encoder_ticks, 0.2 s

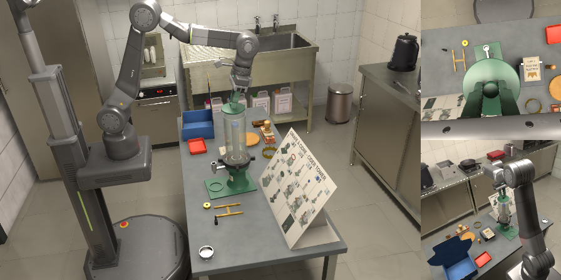R joints 9 34 66 -2 95 -8, 532 -153 383, -27 1 -96, 1 100 0, 22. Torso joints 465. Base. Camera 345 -1319 952, 7 85 -52, 99 -13 -8
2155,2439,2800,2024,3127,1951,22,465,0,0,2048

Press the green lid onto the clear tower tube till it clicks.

2158,2447,2803,2023,3110,1949,0,465,0,0,2048
